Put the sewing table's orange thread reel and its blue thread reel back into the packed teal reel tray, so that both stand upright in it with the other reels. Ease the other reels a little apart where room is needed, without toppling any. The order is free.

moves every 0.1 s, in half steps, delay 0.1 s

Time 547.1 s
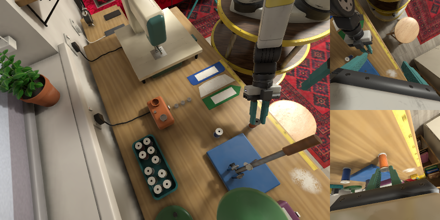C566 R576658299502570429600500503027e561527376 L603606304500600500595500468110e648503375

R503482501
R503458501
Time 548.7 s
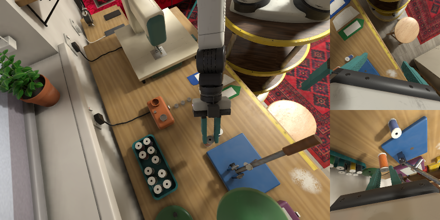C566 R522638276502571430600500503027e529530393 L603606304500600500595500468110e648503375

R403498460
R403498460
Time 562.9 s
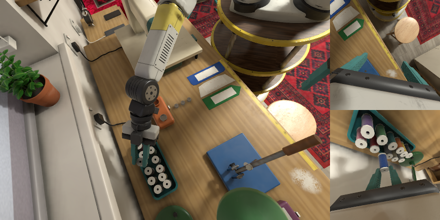C566 R461643260483571431597500476027e517568382 L604606304500600500595500468110e648503375

R506522504
R507524505
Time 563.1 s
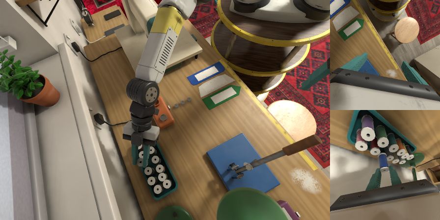C566 R461645260483571431597500476027e516569382 L603606304500600500595500468110e648503375

R507522505
R507522505
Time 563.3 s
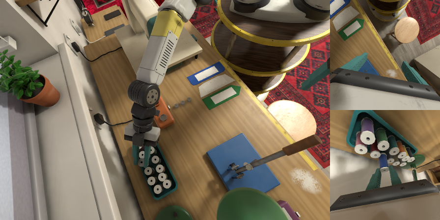C566 R462648260483571431597500476027e516570381 L603606304500600500595500468110e648503375

R510522502
R509520500
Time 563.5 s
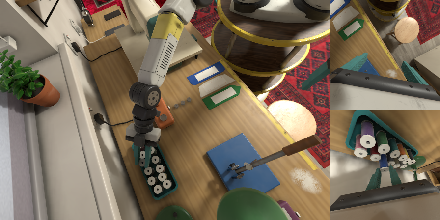C566 R462651260483571431597500476027e516572381 L603606304500600500595500468110e648503375

R510512497
R512508497
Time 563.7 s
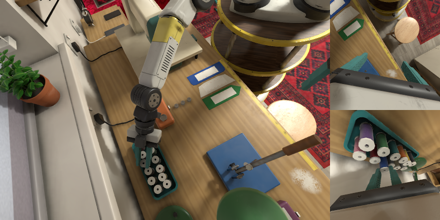C566 R462653259483571431597500476027e516574381 L603606304500600500595500468110e648503375

R513504496
R513500496
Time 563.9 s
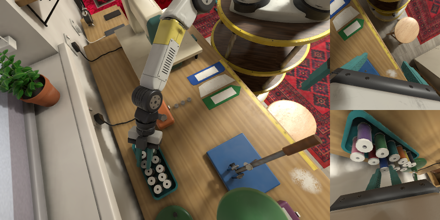C566 R463654258483571431597500476027e517575380 L603606304500600500595500468110e648503375

hold
hold
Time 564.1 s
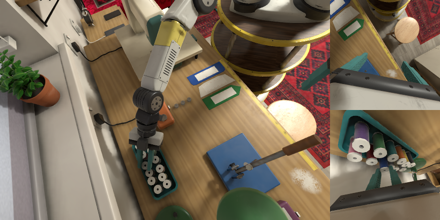C566 R464654257483571431597500476027e518576379 L603606304500600500595500468110e648503375

R506496504
hold
hold
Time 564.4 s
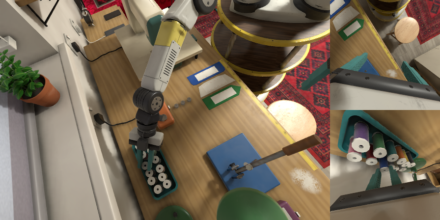C566 R464654257483571431597500476027e518576379 L603606304500600500595500468110e648503375

R501500511
R497500517
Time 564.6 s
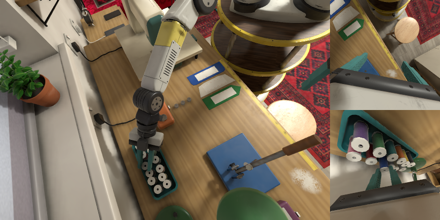C566 R464654257483571431597500476027e518576379 L603606304500600500595500468110e648503375

R495502518
R498502514
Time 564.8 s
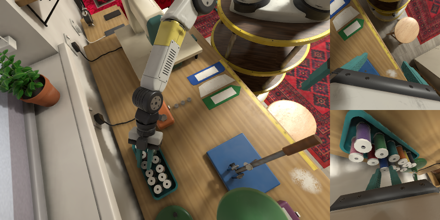C566 R462654259483571431597500476027e516575380 L603606304500600500595500468110e648503375

R503506510
R505508506
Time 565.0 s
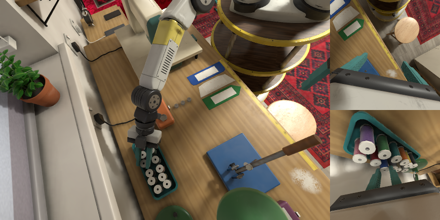C566 R462655260483571431597500476027e516576380 L603606304500600500595500468110e648503375

R507510505
R504510505
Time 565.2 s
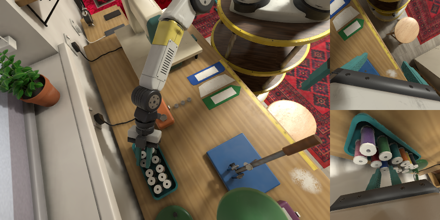C566 R462656260483571431597500476027e516576380 L604606304500600500595500468110e648503375

hold
R507502505
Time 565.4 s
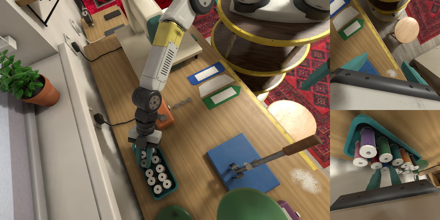C566 R461657260483571431597500476027e516577380 L604606304500600500595500468110e648503375

hold
hold
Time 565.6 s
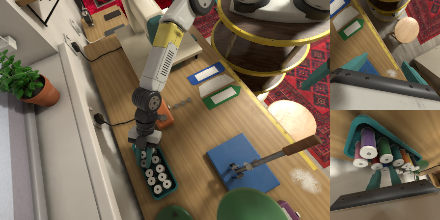C566 R461657260483571431597500476027e516577380 L603606304500600500595500468110e648503375

R507500505500500500510
R507498505500500500506
hold
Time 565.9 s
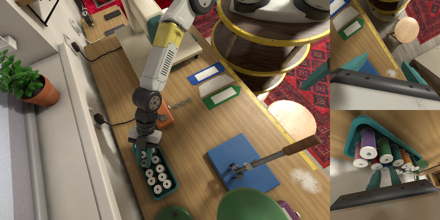C566 R461657260483571431597500476027e516577380 L603606304500600500595500468110e648503375

hold
hold
